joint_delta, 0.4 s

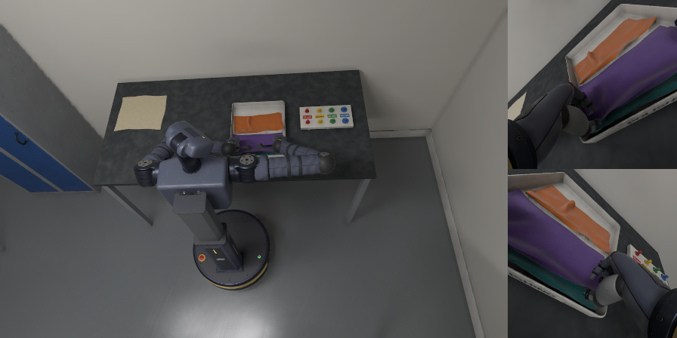R joints 70 90 -109 131 20 -44 76, 382 -350 32, 0 0 -100, 100 -1 0, 10, tips 15 29 124, 16 65 125, 7 43 74, -10 40 66, -22 39 60. L joints 57 -2 -95 105 21 -104 100, 377 -124 38, 0 0 -100, -100 1 0, 8, tips 15 -30 124, 15 -63 125, 7 -43 74, -10 -40 66, -21 -39 60. Torso joints 746. Base. Camera -628 -376 1734, 46 8 -88, 0 -100 -9

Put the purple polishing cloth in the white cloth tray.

R508511513511529493476499t500500500i500500500m500500500l500500500 L506500511509508489494499t500500500i500499500m500500500r500500500l500500500 B500500500
